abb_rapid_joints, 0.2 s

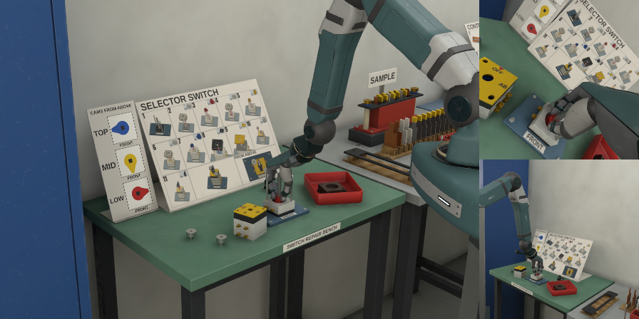R joints 60 50 119 -27 -1, 328 -429 55, 0 -2 -100, 52 -85 2, 11, tips 15 33 124, 24 59 125, 6 59 125. Torso joints 778. Base. Camera 698 1120 757, -16 -92 -36, -99 17 0
MoveAbsJ [59.6,49.7,119.1,-26.7,-1.1], vmax, fine, tool0;
g_MoveTo 11.2;
Set_thumb [14.7,32.6,124.2];
Set_index [23.9,58.6,125.3];
Set_middle [5.9,59.1,124.8];
Set_torso [777.5];
Set_base [0.0,0.0,0.0];

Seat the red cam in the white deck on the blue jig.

MoveAbsJ [59.6,49.8,119.0,-26.9,-1.1], vmax, fine, tool0;
g_MoveTo 11.5;
Set_thumb [14.7,31.6,124.2];
Set_index [23.9,59.6,125.2];
Set_middle [5.9,60.1,124.8];
